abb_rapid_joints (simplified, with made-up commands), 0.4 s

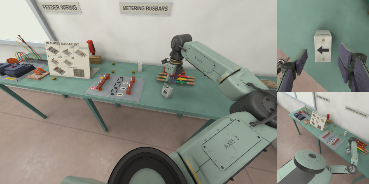R joints 58 105 -79 94 -74 100 -12, 735 -82 112, 0 0 -100, 77 -64 0, 55. Torso joints 617. Base. Head 12 45. Camera 236 17 499, 69 15 -71, 21 -98 0
MoveAbsJ [58.1,105.4,-78.9,93.7,-73.7,99.8,-11.6], v10, fine, tool0;
g_MoveTo 55.1;
Set_torso [617.0];
Set_base [0.0,0.0,0.0];
Set_head [12.0,44.9];

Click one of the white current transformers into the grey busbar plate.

MoveAbsJ [58.2,105.0,-79.3,94.1,-74.1,99.3,-11.4], v10, fine, tool0;
Set_base [0.1,0.0,0.0];
